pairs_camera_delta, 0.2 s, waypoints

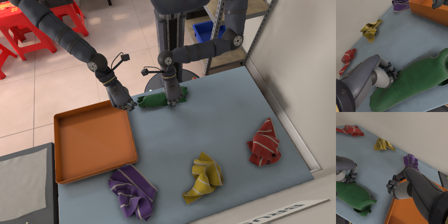R -152 -34 845, 29 36 89, 38 81 -45, 0, tips 15 42 124, 24 50 125, 6 51 125, -10 41 60, -21 41 55. L 10 -51 958, 1 39 92, -29 -88 38, 0, tips 16 -42 123, 24 -52 125, 6 -51 124, -10 -41 59, -21 -40 54. Base. Camera 847, -3 -45 -89

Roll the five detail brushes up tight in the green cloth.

R: position x=+0 y=+0 z=-1 thumb thumb_x=+1 thumb_y=+3 thumb_z=-1 index index_x=-1 index_y=-2 index_z=-1 middle middle_x=+0 middle_y=-1 middle_z=+0 ring ring_x=+0 ring_y=-1 ring_z=+0 little little_x=+0 little_y=+0 little_z=+0 | L: position x=-2 y=-6 z=+5 rotation rx=-0.3 ry=+0.0 rz=+0.0 grip=+23 thumb thumb_x=-1 thumb_y=+14 thumb_z=+2 index index_x=-1 index_y=-17 index_z=+0 middle middle_x=+0 middle_y=-12 middle_z=+2 ring ring_x=+0 ring_y=+1 ring_z=+4 little little_x=+0 little_y=+0 little_z=+3 | base forward=+0 left=+0 turn_left=+0.0
